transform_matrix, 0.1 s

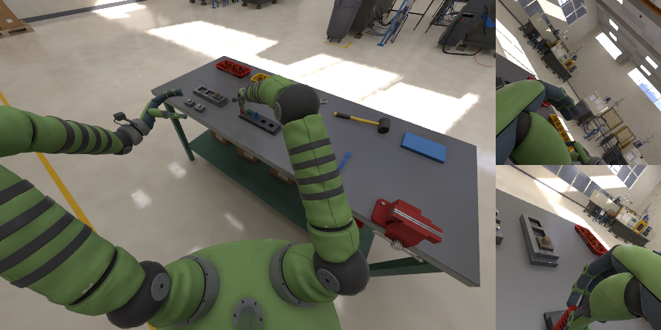R 880 -69 124, 29 4 -96, 95 14 30, 24, tips 15 22 147, 23 60 144, 6 61 144. L 626 182 331, 22 -97 2, -97 -22 -10, 118, tips 15 27 141, 23 -110 144, 6 -110 144. Camera 47 -7 702, 59 -7 -81, -11 -99 0
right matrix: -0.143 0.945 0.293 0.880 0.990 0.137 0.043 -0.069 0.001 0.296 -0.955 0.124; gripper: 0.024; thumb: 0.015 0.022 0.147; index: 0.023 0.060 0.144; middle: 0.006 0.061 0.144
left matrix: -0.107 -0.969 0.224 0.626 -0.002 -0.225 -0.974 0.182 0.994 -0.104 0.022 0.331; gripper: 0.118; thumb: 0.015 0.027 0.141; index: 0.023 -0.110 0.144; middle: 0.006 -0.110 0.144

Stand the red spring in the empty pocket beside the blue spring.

right matrix: -0.052 0.961 0.272 0.871 0.999 0.051 0.010 -0.129 -0.004 0.272 -0.962 0.131; gripper: 0.008; thumb: 0.016 0.033 0.147; index: 0.021 0.051 0.141; middle: 0.006 0.056 0.142
left matrix: -0.107 -0.969 0.224 0.626 -0.003 -0.225 -0.974 0.182 0.994 -0.105 0.021 0.331
